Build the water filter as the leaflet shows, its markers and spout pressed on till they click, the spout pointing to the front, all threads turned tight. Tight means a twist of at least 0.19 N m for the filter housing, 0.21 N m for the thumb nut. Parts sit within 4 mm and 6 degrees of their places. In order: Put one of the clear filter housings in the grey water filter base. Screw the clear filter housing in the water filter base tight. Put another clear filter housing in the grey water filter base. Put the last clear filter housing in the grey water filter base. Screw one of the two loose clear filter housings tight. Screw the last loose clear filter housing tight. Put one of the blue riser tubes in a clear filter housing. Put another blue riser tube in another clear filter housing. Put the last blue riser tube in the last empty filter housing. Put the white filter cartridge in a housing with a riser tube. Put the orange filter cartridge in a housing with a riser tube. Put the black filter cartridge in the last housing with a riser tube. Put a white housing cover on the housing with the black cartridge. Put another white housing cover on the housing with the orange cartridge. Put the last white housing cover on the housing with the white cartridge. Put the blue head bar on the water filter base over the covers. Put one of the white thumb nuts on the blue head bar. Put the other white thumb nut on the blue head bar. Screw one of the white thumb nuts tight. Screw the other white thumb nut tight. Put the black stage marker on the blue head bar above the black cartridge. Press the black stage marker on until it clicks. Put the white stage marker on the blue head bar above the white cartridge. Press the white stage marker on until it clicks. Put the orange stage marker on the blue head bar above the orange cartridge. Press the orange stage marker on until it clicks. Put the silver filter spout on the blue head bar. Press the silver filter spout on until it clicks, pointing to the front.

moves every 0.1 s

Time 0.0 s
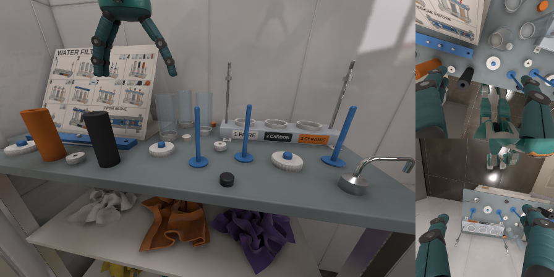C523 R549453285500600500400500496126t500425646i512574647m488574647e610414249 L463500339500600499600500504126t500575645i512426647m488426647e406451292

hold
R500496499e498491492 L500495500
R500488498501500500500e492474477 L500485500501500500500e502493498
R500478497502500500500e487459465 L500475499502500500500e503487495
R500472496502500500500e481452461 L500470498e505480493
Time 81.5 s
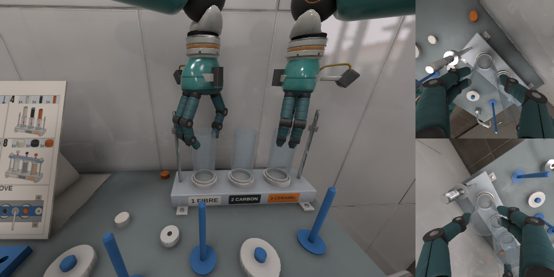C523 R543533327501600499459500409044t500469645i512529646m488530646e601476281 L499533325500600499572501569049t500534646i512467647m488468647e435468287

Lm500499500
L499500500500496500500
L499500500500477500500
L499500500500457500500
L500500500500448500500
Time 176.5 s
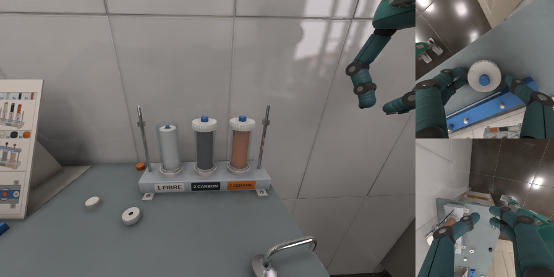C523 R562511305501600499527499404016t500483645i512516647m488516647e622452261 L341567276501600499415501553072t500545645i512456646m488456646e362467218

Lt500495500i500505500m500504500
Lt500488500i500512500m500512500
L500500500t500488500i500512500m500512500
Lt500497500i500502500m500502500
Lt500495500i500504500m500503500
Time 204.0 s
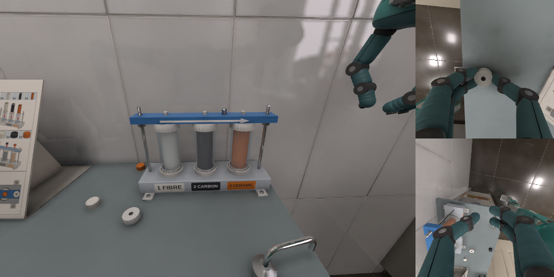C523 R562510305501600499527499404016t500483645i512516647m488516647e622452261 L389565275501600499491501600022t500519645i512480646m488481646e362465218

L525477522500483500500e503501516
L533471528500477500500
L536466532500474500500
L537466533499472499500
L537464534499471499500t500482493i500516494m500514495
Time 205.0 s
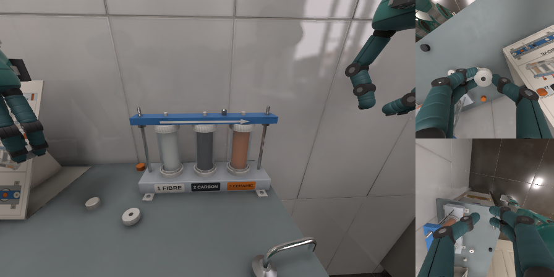C523 R562511305502600499527499404016t500483645i512516647m488516647e622452261 L426528309501600499410501543021t500519645i512480646m488481646e375469251

L537464533500467500500e531490539
L538466534500466500500
L539470535500466500500
L541475536500467500500
L542485537500468500500
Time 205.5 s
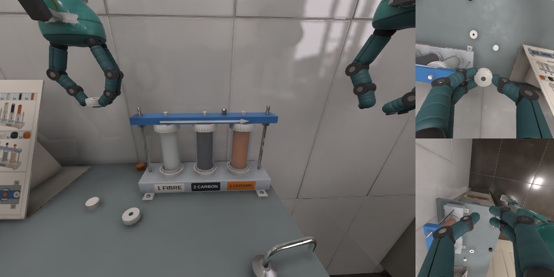C523 R562511305502600499527499404016t500483645i512516647m488516647e622452261 L448512328501600499402501482021t500519645i512480646m488481646e395464272

L540494534500472500500
L531499527501480500500
L521501519501487500500
L509501509501493500500t500479491i500519493m500517494
Lt500484494i500515495m500513496
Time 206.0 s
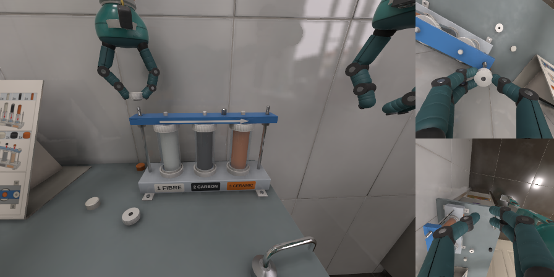C523 R562511305501600499527499404016t500483645i512516647m488516647e622452261 L460512338501600499411500455021t500519645i512480646m488481646e413463281

L500500500
L500501500
hold
hold
L500500499
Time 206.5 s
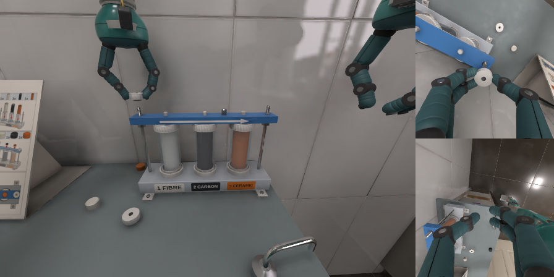C523 R562511305501600499527499404016t500483645i512516647m488516647e622452261 L460512338501600500411500455022t500520645i512480646m488481646e413463281

L501501497499500499500
L502502496
L502503496
L502503496500500499500
L501504496
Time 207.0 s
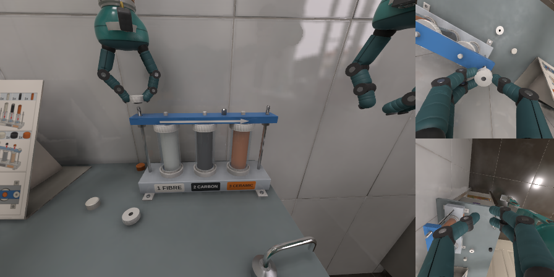C523 R562511305501600499527499404016t500483645i512516647m488516647e622452261 L461513336502600499411501455022t500520645i512480646m488481646e412464281

L501504496499500499500
L501505497
L501505499
L500505500
L500505500
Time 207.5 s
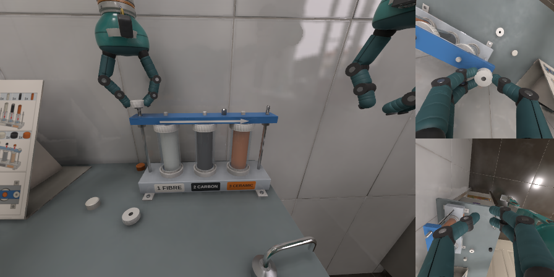C523 R562511305501600499527499404016t500483645i512516647m488516647e622452261 L461516335503600498411502455022t500520645i512480646m488481646e411466281

L500505500
L500505500
L500505500
L500505500
L500505500
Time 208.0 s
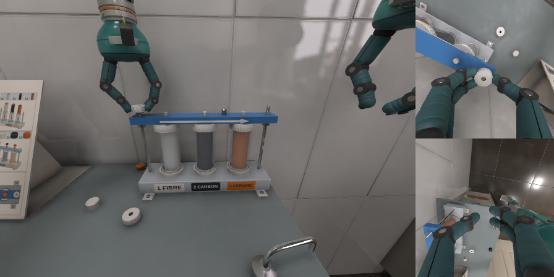C523 R562511305501600499527499404016t500483645i512516647m488516647e622452261 L462518335503600498411502455022t500520645i512480646m488481646e411467281

L500505500
L500505500t500482493m500514495
L500500500t500479491i500517493m500516494
Lt500478490i500518493
hold
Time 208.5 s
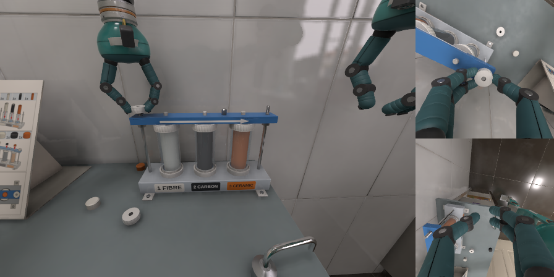C523 R562511305501600499527499404016t500483645i512516647m488516647e622452261 L462519335503600498411502455022t500520645i512480646m488481646e411467281

Lm500516494
hold
hold
R489499500500494500500t500498500i500503499m500503500 Lt500480492i500517494m500515494
R475497500500487500500t500489500i500511499m500511500 Lt500484493i500514495m500512495
